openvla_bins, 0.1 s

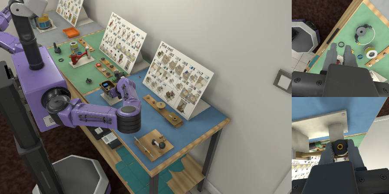R -187 -21 1447, -43 15 89, -80 40 -45, 31. L -745 -480 1707, 0 74 67, 44 -60 67, 17. Base. Camera 1043, 0 -74 -67

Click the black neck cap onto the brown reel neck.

127 127 129 128 128 128 0 128 128 128 128 128 128 47 128 128 128
